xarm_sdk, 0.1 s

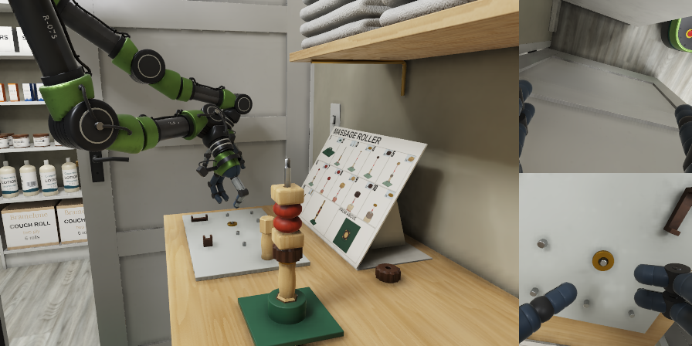R 521 -86 70, 8 6 -99, -22 97 5, 46, tips 0 -32 130, 12 31 131, -12 31 131. L 637 242 107, 0 0 -100, -100 0 0, 126, tips 0 75 145, 12 -74 147, -12 -74 147. Base. Camera 141 -995 378, 45 87 -22, 89 -46 -1
right.set_servo_cartesian([521.0, -86.1, 70.2, 177.4, 5.2, -167.3])
right.set_gripper_position(313)
right.move_thumb(0.0, -32.4, 129.8)
right.move_index(11.5, 31.3, 131.1)
right.move_middle(-11.5, 31.1, 130.9)
left.set_servo_cartesian([636.5, 241.8, 107.3, 179.9, 0.0, -90.1])
left.set_gripper_position(850)
left.move_thumb(0.0, 75.2, 145.4)
left.move_index(11.5, -74.1, 146.5)
left.move_middle(-11.5, -74.1, 146.5)
base.move(0.0, 0.0, 0.0)

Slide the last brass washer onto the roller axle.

right.set_servo_cartesian([524.1, -85.1, 37.5, 177.4, 5.2, -167.3])
right.set_gripper_position(255)
right.move_thumb(0.0, -28.2, 129.8)
right.move_index(11.5, 27.9, 131.1)
right.move_middle(-11.5, 26.1, 130.9)
left.set_servo_cartesian([636.6, 241.8, 107.2, 179.9, 0.0, -90.1])
base.move(0.0, 0.1, 0.0)
